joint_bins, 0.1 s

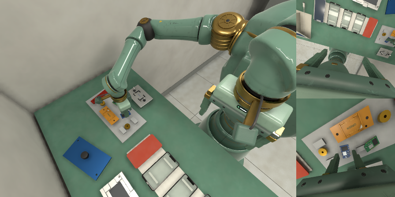R joints 78 70 -78 97 110 -97 71, 483 -420 35, 1 0 -100, -24 -97 0, 40. L joints 136 3 -94 87 161 -110 118, 409 -52 326, 0 0 -100, 0 -100 0, 110. Torso joints 260. Base. Camera 629 -62 657, -37 -44 -82, -72 69 -5

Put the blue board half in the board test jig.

126 128 128 128 126 130 127 93 128 128 128 128 128 128 128 255 128 128 128 128
